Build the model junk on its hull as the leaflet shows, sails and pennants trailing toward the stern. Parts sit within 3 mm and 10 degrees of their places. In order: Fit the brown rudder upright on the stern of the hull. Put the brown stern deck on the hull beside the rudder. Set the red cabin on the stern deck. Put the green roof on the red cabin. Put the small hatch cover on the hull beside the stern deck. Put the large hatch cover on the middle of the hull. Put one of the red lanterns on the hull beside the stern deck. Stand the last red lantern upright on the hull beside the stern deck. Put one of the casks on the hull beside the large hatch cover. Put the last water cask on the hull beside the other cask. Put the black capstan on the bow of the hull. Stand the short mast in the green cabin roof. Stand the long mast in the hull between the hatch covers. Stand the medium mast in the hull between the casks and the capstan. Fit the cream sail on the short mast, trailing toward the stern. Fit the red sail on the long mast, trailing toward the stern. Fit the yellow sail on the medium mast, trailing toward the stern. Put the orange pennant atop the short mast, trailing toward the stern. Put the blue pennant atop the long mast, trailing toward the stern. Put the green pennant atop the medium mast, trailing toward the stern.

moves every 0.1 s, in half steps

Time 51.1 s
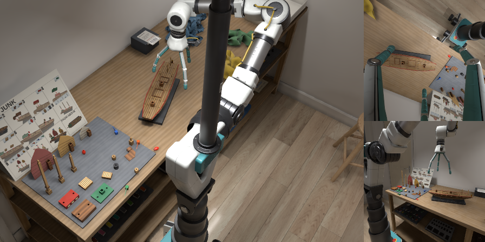C549 R510802578500600500441500419175t500404700i583548700m417548700e596714560

R500498497
R500492497t500506500i495497500m505497500
R500482497t500512500i490494500m510494500
R501478496t500512500i490494500m510494500
Rt500511500i491495500m509495500
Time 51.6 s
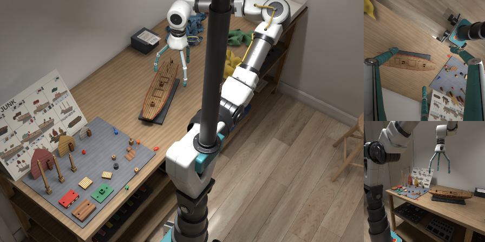C549 R510800578500600500441500419156t500416700i573542700m427542700e596713559

Rt500511500i490495500m510495500
Rt500511500i491495500m509495500
Rt500511500i491495500m509495500
Rt500511500i491494500m509494500
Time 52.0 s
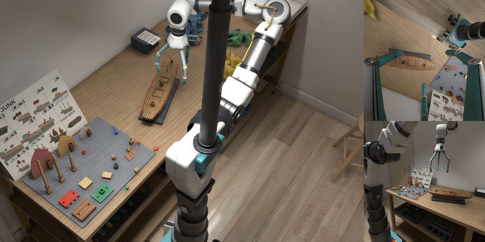C549 R510800578500600500441500419129t500430700i562536700m438536700e596713559

Rt500511500i491494500m509494500
Rt500511500i490494500m510494500
R498496496t500511500i490495500m510495500
R500496494t500511500i490495500m510495500
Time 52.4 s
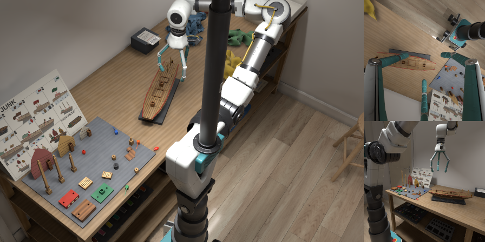C549 R510800578500600500441500419103t500443700i551529700m449529700e596713559

Rt500512500i490494500m510494500
Rt500512500i490494500m510494500
Rt500512500i490494500m510494500
Rt500512500i489494500m511494500
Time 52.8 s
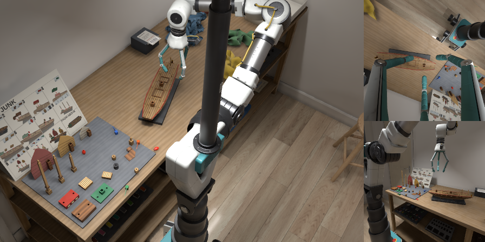C549 R510799578500600500441500419069t500461700i536521700m464521700e596713559

Rt500513500i489494500m511494500
Rt500513500i489494500m511494500
Rt500506500i490494500m510494500
Rt500503500i495497500m505497500
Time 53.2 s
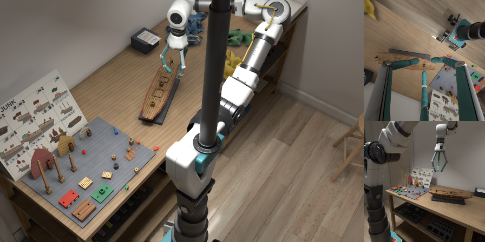C549 R510799577500600500441500419037t500477700i522513700m478513700e596713559

Rt500504499i496498499m504498499
Rt500501500i499499500m501499500
R503498497
R506498500499500501500
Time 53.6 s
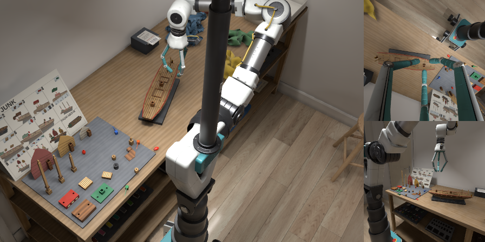C549 R510799578500600500441500419031t500478700i519511700m481511700e596713559

R510500501499500504500
R514500502496500507500
R516502501495500509500
R517506502495500509500
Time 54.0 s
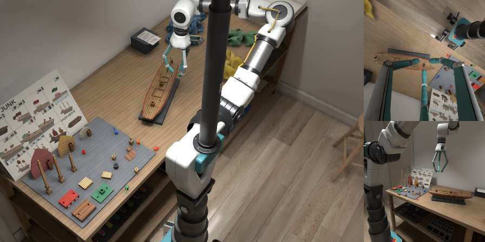C549 R511800578497600498441497419032t500478700i519511700m481511700e600717559

R516508501493500510500
R514512499491498510500
R513514498489496512500e542566510
R510518495491494513500e539574513
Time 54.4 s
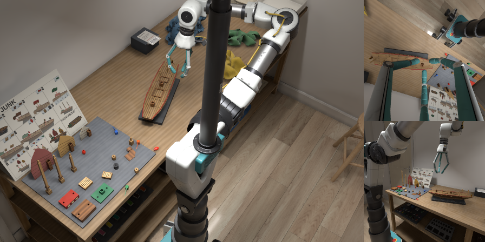C549 R514802578490599493442488419032t500478700i519511700m481511700e607725560

R505520491489490515500e538582515
R498522487489488515500e532584518
R491526484488486516500e524590521
R482528478488484516500e516594525
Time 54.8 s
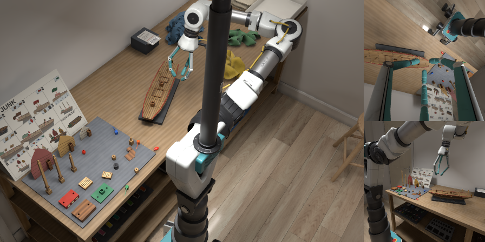C549 R514805577483598486448479417032t500478700i519511700m481511700e612739563

R473528473487478518500e506592527
R464526468488474516500e493592532
R455522463490472518500e485588532
R447520458491468516500e472582537
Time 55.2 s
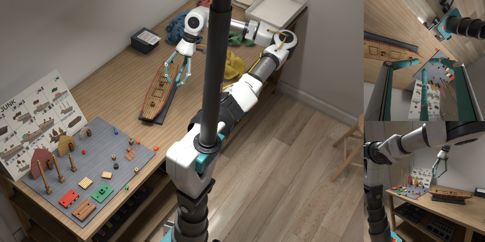C549 R508811571475594475463467413032t500478700i519511700m481511700e612755568

R441516452494466516500e460572539
R436512448495462514500e448566540
R433508446498460514500e441558541
R432502441502456513500
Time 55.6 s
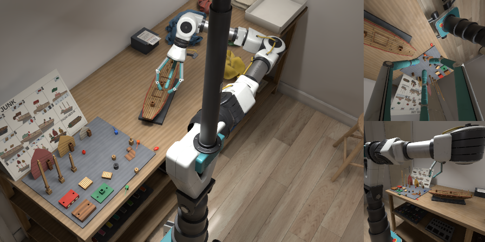C549 R497813563473590466486462409032t500478700i519511700m481511700e603768576

R432498441505456512500e423540541
R433494440508454509500e423512538
R436490440510454507500e420490536
R439486440513452506500e414478533
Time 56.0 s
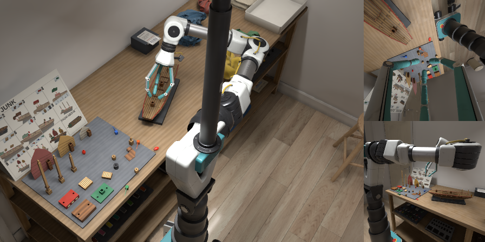C549 R487813554477590463512465407032t500478700i519511700m481511700e588773583

R444484442516454503500e414478530
R452484449519456503500e415468523
R459482453521458500500e420464520
R464480460523460499500e426452514
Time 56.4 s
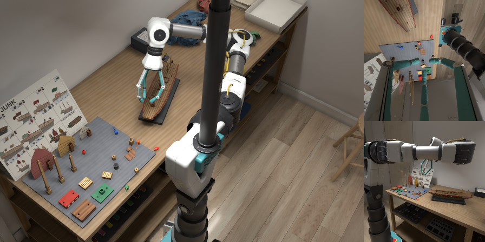C549 R478811545485593467538475411032t500478700i519511700m481511700e572767588

R468482464523462499500e430450510
R473482470524466497500e438444503
R479484476524468497500e443440497
R483482480525472496500e452442497
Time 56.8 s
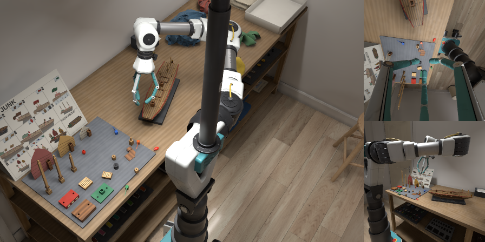C549 R474809541492597478555486418032t500478700i519511700m481511700e559758589

R486482485525476496500e456442493
R488482489522478496500e463446491
R493484493520482496500e474452490
R494486495518484495500e478458491
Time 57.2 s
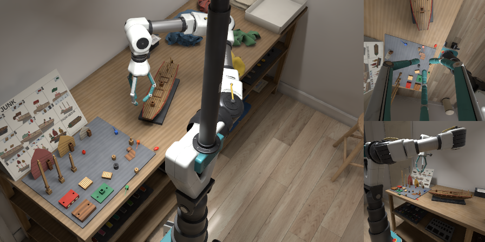C549 R472806540497599490566495425032t500478700i519511700m481511700e551748588

R497488497515488495500e482462490
R497490497514490496500e487468491
R497492497510492498500e493478493
R499494499507494498500
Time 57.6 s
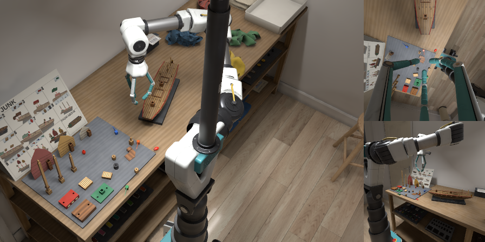C549 R471805541500600498570499429032t500478700i519511700m481511700e548742586

R500494497
R500496497
hold
hold
R495510493
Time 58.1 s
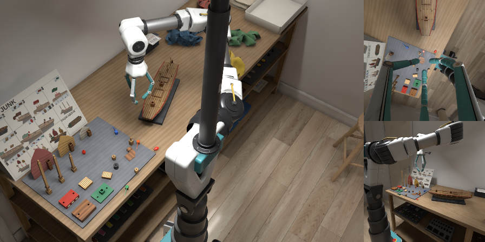C549 R471805541500600500572500430032t500478700i519511700m481511700e547741585

R491526486
R482558478
R475586474501500501500
R471610469e461536505
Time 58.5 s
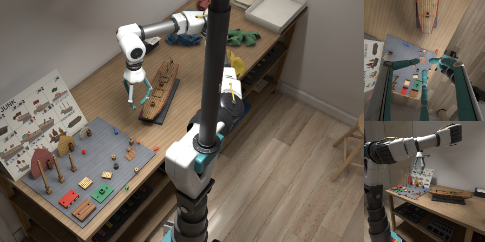C549 R469813539500600500572500430032t500478700i519511700m481511700e543743586

R470620468e455538502
R468628466
R468634466
R470634468
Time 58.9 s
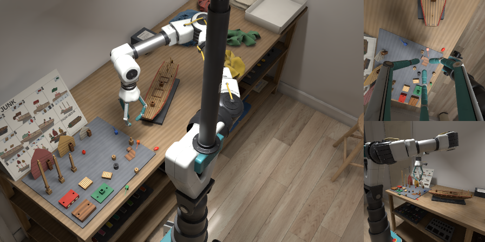C549 R463835534500600500572500430032t500478700i519511700m481511700e533750586

R473630470
R477622474
R483614480e464556495
R491596486e473542494
